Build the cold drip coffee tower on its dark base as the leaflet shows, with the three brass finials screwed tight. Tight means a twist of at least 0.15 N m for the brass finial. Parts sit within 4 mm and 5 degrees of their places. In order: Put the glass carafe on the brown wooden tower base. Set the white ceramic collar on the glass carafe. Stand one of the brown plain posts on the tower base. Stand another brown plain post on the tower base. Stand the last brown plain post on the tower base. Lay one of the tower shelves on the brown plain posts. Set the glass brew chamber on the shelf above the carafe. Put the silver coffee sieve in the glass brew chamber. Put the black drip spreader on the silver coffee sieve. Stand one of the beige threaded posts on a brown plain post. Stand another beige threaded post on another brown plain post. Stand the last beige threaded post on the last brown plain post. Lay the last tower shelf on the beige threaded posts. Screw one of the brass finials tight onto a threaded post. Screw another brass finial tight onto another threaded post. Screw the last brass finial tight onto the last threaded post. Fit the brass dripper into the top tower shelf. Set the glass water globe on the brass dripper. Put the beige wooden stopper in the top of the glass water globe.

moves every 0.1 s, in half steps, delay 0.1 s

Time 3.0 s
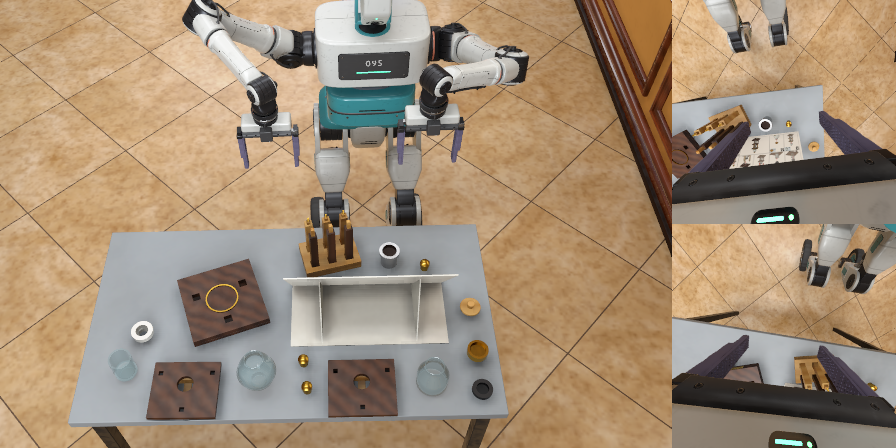C551 R441855592500600500600500505128e398775652 L546833575500600500600500505128e600793620

hold
B500500496
B501500486
B502500472
R498500500 L498500500 B503500458
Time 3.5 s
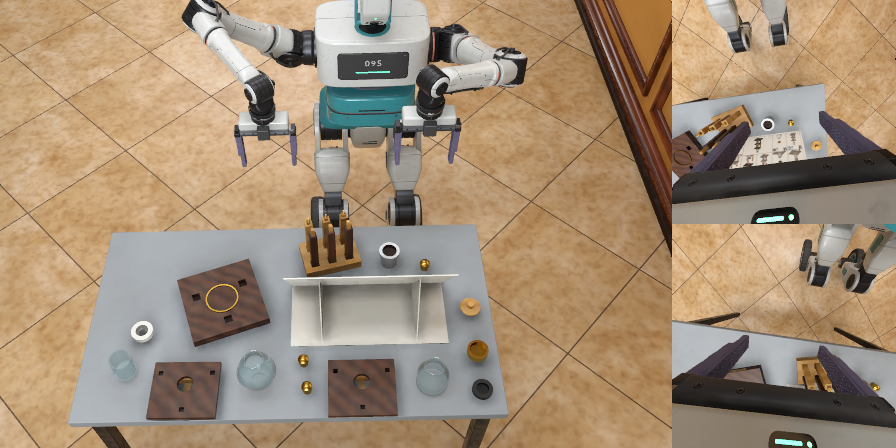C551 R437855594500600500600500500128e396775656 L541833573500600500600500500128e597793615

R498500502 L496500500 B503500447
R498500502 B504500439
B504500433
B504499429
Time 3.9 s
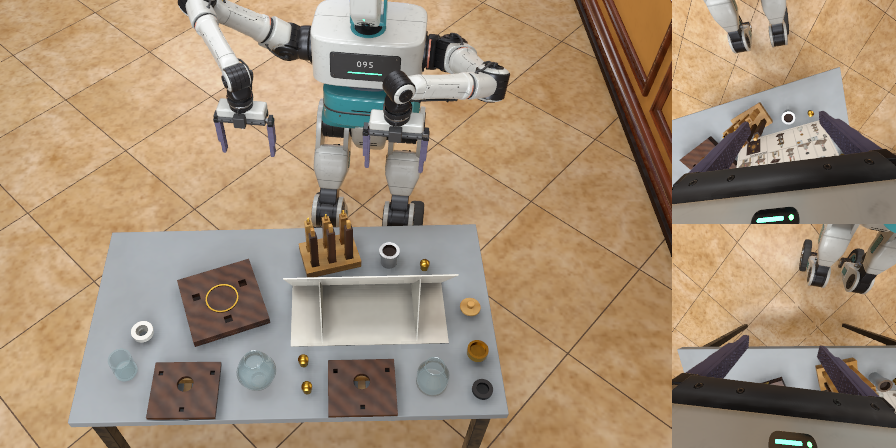C551 R419855608500600500598500482128e391776677 L518833568500600500598500482128e580793599

B504499429
B504500432
R500500500 B504500438
B504500446
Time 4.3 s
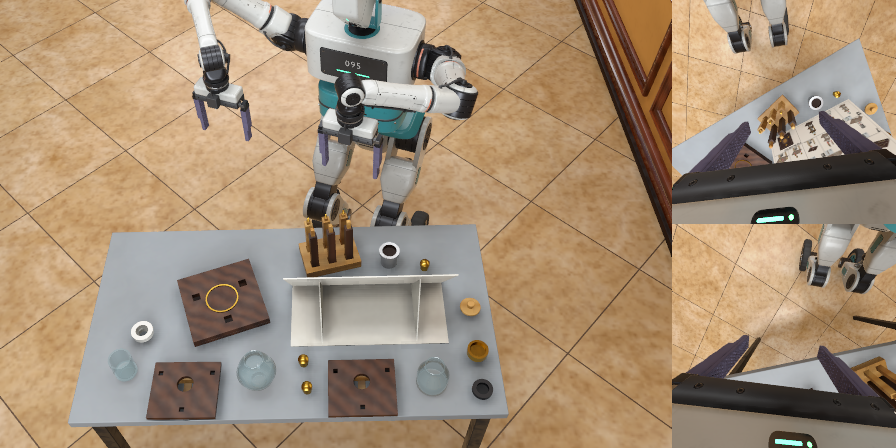C551 R403855628500600500592500461128e389776701 L491833568500600500592500462128e558793585

B503500456
B502500468
R502500498 B501500482
L502500498 B502500494
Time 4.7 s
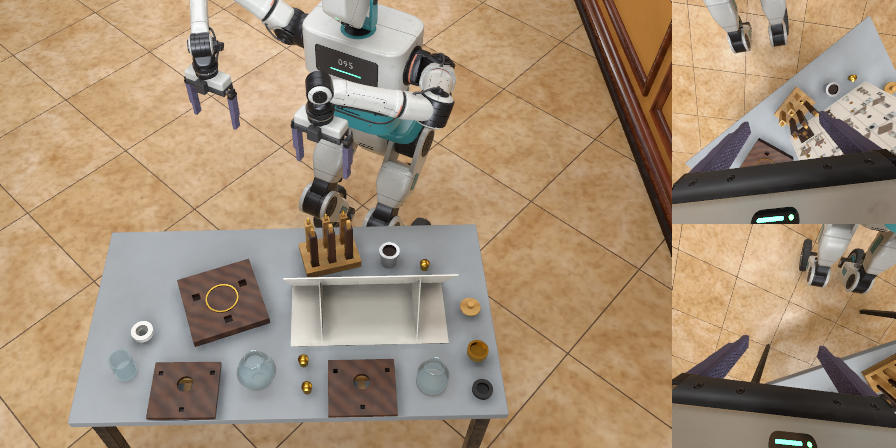C551 R397855638500600500588500452128e391776712 L478833569500600500588500453128e548793580

L504500498 B509500500
R500500498 B522500501
B535500500
B545500500
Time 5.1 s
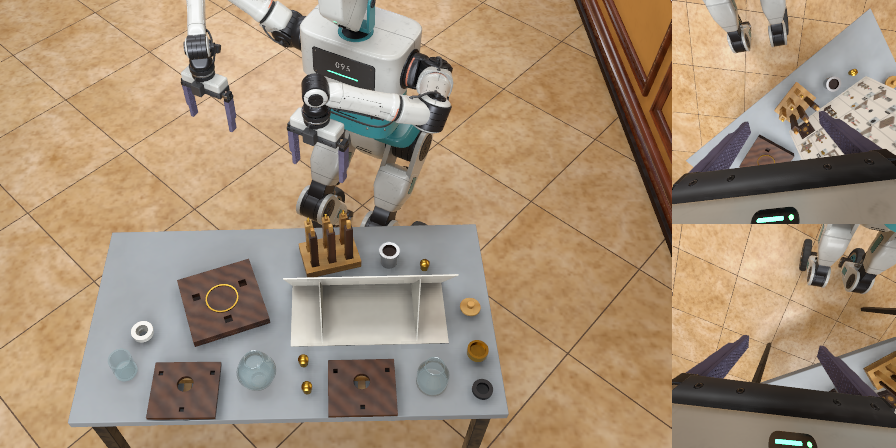C551 R393855631500600500588500452128e387775705 L474833562500600500588500452128e543793572

L498502498 B553500500
B559500500
B562500500
B561500500
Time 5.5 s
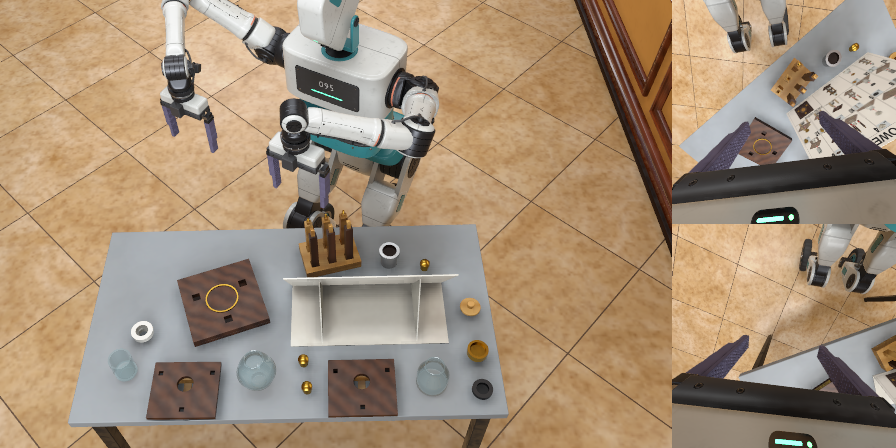C551 R380855608500600500588500452128e374775682 L461833539500600500588500452128e531793549

B557500500
B551500500
B543500499
B533500499
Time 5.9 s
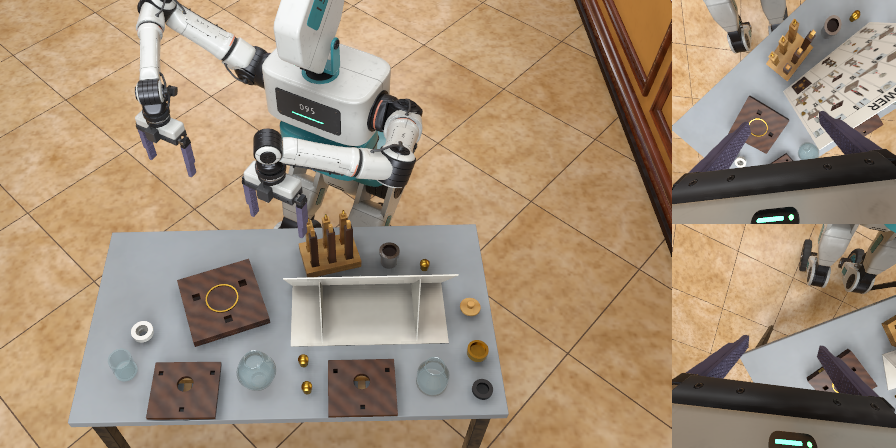C551 R370855589500600500588500452128e365775665 L451834520500600500588500452128e522793533

B521500500
R502498502 B509500501
B503500507
B503500520
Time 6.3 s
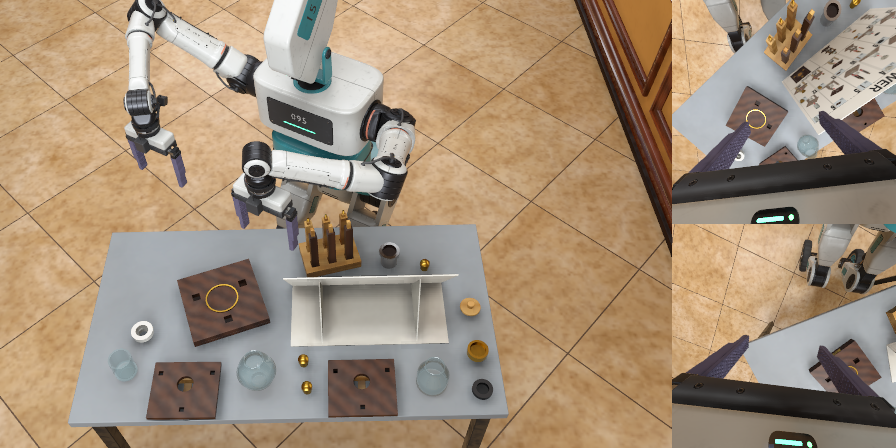C551 R366855582500600500588500452128e360775656 L447834513500600500588500452128e516793524

L502500498 B507500536
R500500496 B511500549
B514501559
R502500498 B515501566
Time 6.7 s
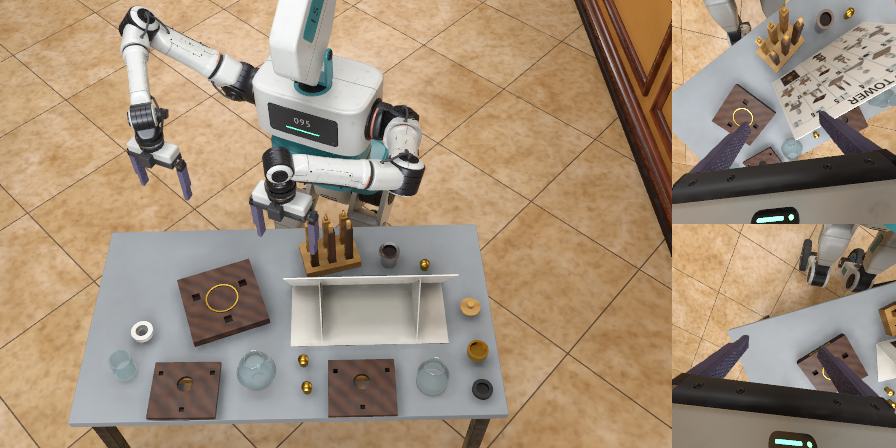C551 R373855562500600500594500466128e357775634 L464833506500600500594500466128e531793527

L502500498 B516501569
L502500500 B515501568
B514501564
B512500556
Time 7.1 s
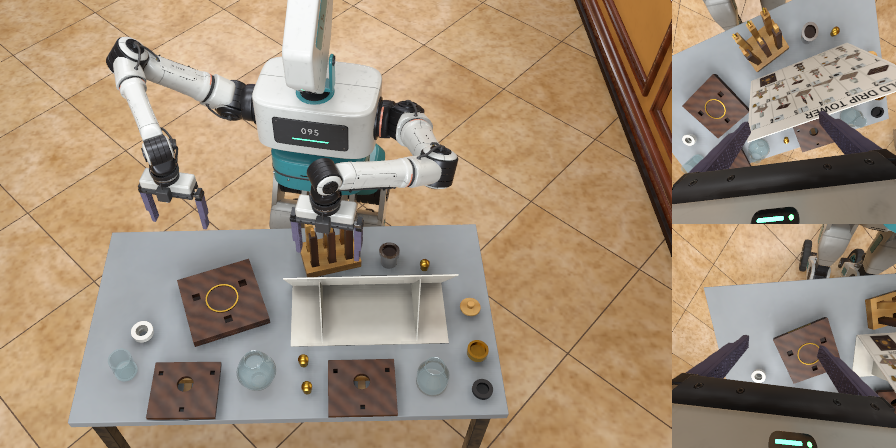C551 R389855535500600500599500486128e357775602 L489833499500600500599500486128e550793533

B510500545
B507500532
R498500502 L498500500 B504500517
L496500500
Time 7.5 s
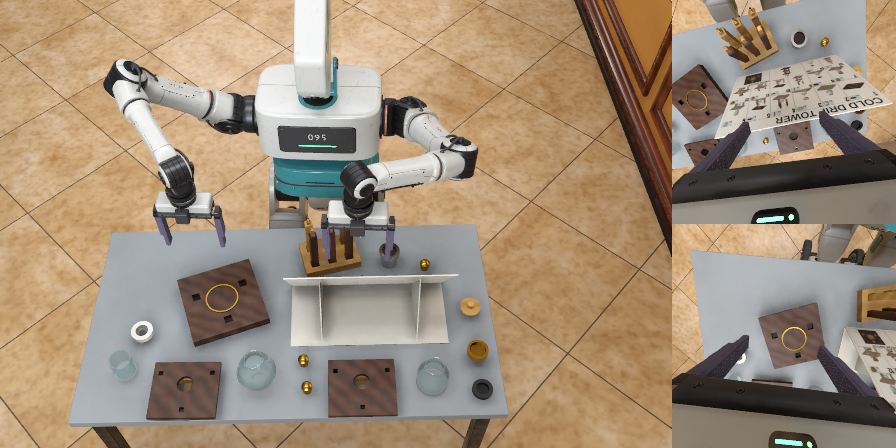C551 R398855523500600500600500497128e360775586 L502833498500600500600500497128e559793538

hold
hold
R500500500
hold
hold
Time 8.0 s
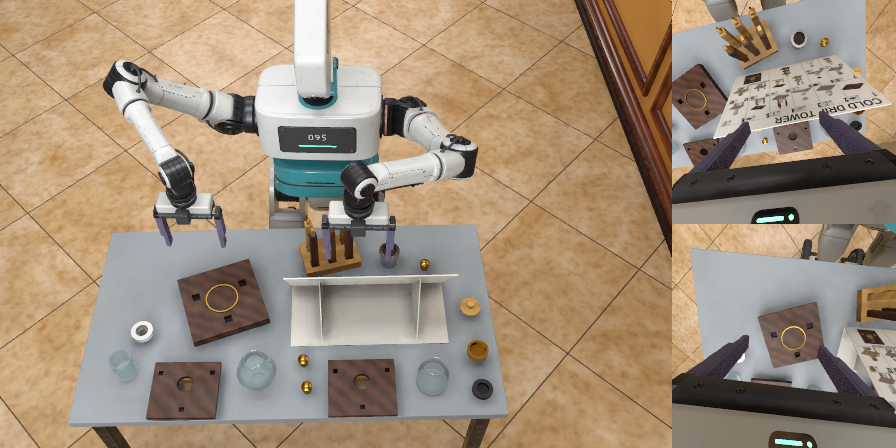C551 R398855523500600500600500497128e359775587 L501833498500600500600500497128e558793538

hold
R498500500
R490498499498504500500
R480494498498506500500
R470490497496510500500
R460490497494514499500e490502525
